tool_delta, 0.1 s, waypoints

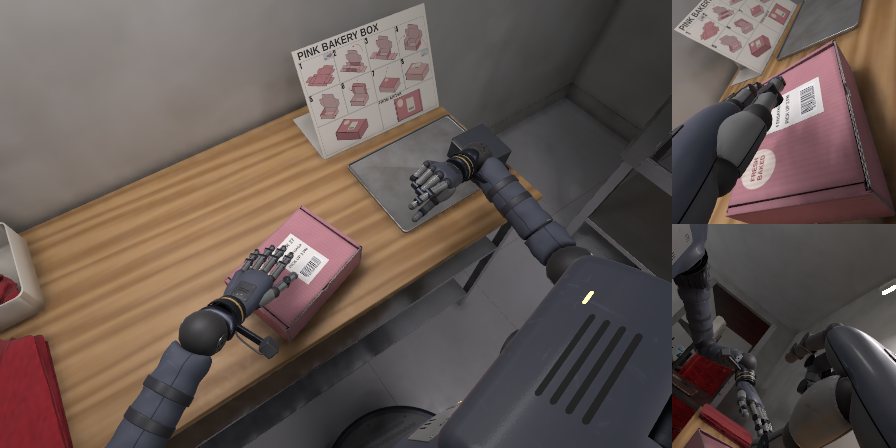R 160 706 481, -72 38 -58, -23 -92 -31, 56, tips 15 -2 125, 15 95 126, 7 43 74, -10 40 66, -21 39 60. L -142 818 336, 8 98 19, -37 21 -91, 30, tips 56 -104 74, 26 -143 97, 4 -153 102, -18 -145 97, -40 -123 85. Base. Camera 1728, 0 84 54, 100 0 0

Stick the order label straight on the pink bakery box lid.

R500500500501500500499t500500500i500500500m500500500r500500500l500500499 L471476557500500501501t500500501i500500500m500500500r500500500l500501500 B500500500
